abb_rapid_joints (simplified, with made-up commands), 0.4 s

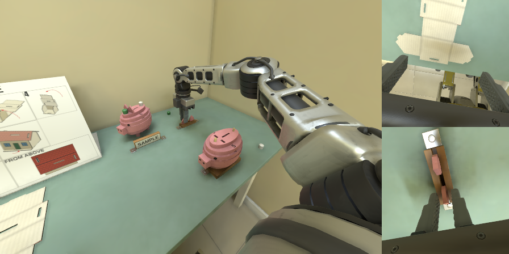R joints 104 37 -117 56 -70 82 103, 574 -332 40, 0 0 -100, -100 -3 0, 20. L joints 149 52 -115 115 131 -98 58, 321 211 242, 0 0 -100, 0 -100 0, 110. Torso joints 238. Base. Head -35 35. Camera 112 -50 369, 67 -47 -57, -57 -82 0
T_ROB_R: MoveAbsJ [104.1,37.1,-116.8,55.9,-70.2,81.6,103.3], v10, fine, tool0;
T_ROB_R: g_MoveTo 19.6;
T_ROB_L: MoveAbsJ [149.3,51.7,-114.8,115.1,131.2,-97.8,58.3], v10, fine, tool0;
T_ROB_L: g_MoveTo 110.0;
Set_torso [238.4];
Set_base [0.0,0.0,0.0];
Set_head [-35.0,34.9];

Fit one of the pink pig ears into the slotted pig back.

T_ROB_R: MoveAbsJ [104.7,37.1,-116.7,55.9,-70.1,82.3,103.3], v10, fine, tool0;
T_ROB_R: g_MoveTo 0.0;
Set_base [-0.1,0.0,0.0];
Set_head [-34.9,34.9];
